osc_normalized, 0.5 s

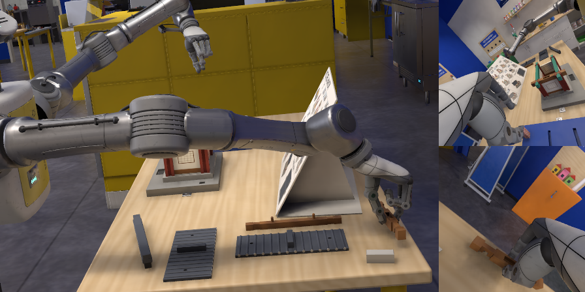R 889 -229 19, 0 -1 -100, 100 0 0, 2, tips 16 36 134, 17 62 136, 7 48 74, -11 44 65. L 527 621 239, 10 -26 -96, -33 90 -28, 22, tips 14 -24 134, 17 -78 135, 7 -47 80, -11 -43 71. Base. Camera 558 -1387 536, 0 96 -27, 99 -3 -11

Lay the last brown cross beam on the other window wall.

[-0.003, -0.001, 0.052, 0.000, 0.000, 0.000, 1.00, 0.000, 0.000, 0.000, 0.000, 0.000, 0.000, 0.001, 0.005, -0.031, 0.000, 0.013, -0.025, 0.000, 0.000, 0.000, 0.000, 0.000, 0.000, 0.58, 0.000, 0.000, 0.000, 0.000, 0.000, 0.000, 0.000, 0.000, 0.000, 0.000, 0.000, 0.000, 0.000, 0.000, 0.000]
